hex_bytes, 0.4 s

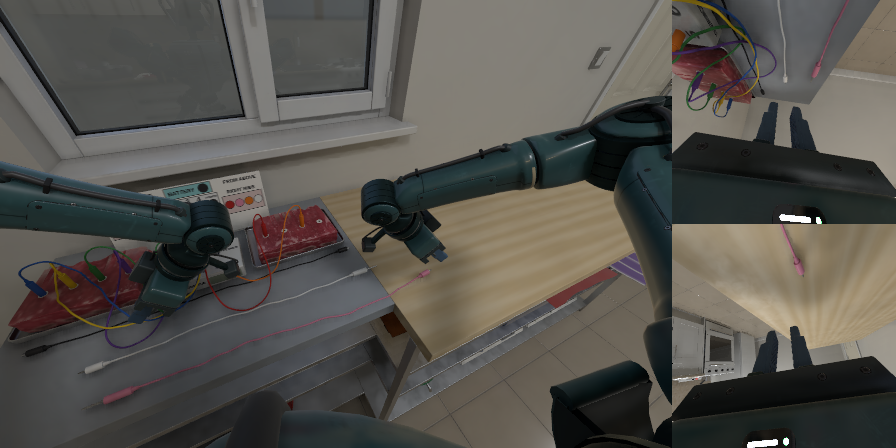R 215 374 372, 69 71 17, -25 1 97, 19. L -326 370 232, -69 70 -18, 25 -1 -97, 19. Base. Head -14 39. Camera 514, 0 63 78, 100 0 0

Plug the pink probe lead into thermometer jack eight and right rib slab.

800800800800800800D43800800800800800800D437706339A1800800
